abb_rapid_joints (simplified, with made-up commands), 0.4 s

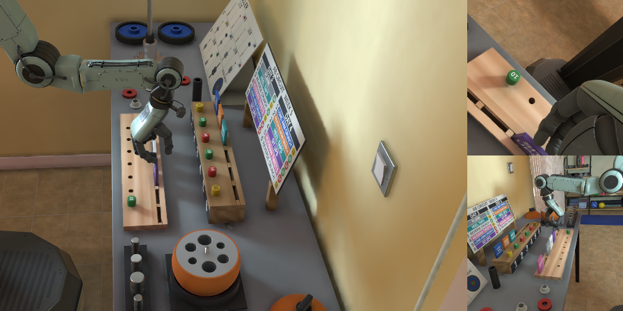R joints 1 21 77 -2 -112 162, 579 -29 119, 36 14 -92, -89 -24 -38, 25, tips 20 34 149, 30 79 149, 8 78 150, -14 48 80. Torso joints 825. Base. Camera 695 -1397 1254, 5 77 -63, 100 0 8
MoveAbsJ [1.4,20.6,76.9,-2.4,-111.9,161.7], v10, fine, tool0;
g_MoveTo 25.0;
Set_thumb [19.7,34.2,148.6];
Set_index [30.4,78.5,149.5];
Set_middle [8.2,78.1,149.9];
Set_ring [-13.7,48.2,79.7];
Set_torso [825.3];
Set_base [0.0,0.0,0.0];

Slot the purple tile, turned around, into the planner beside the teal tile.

MoveAbsJ [3.2,19.9,76.1,0.7,-111.8,165.3], v50, fine, tool0;
g_MoveTo 25.5;
Set_thumb [19.8,34.2,148.6];
Set_middle [8.2,77.9,150.0];
Set_ring [-13.7,48.2,79.8];
Set_base [-0.1,0.0,0.0];
